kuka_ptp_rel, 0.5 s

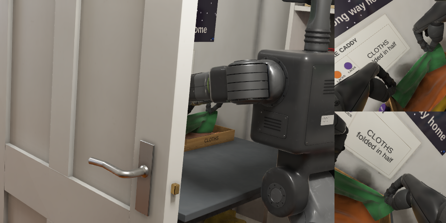R joints 44 22 -13 74 28 -44 -1, 711 -286 121, 50 6 -87, 86 10 50, 0, tips 15 37 125, 24 48 125, 8 49 125, -10 43 56, -22 42 50. L joints 78 -2 -91 60 11 -54 83, 678 -109 120, 50 -7 -87, -86 13 -50, 0, tips 16 -34 123, 23 -45 124, 6 -44 123, -10 -43 56, -22 -42 51. Torso joints 301. Base. Camera -890 1153 537, 78 -59 -20, -59 -80 8

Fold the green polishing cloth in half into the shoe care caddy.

R: PTP_REL {A1 1.36, A2 0.51, A3 -0.60, A4 -1.01, A5 2.59, A6 0.19, A7 -2.03}
L: PTP_REL {A1 0.59, A2 -0.09, A3 0.44, A4 -0.56, A5 0.59, A6 0.36, A7 -0.74}
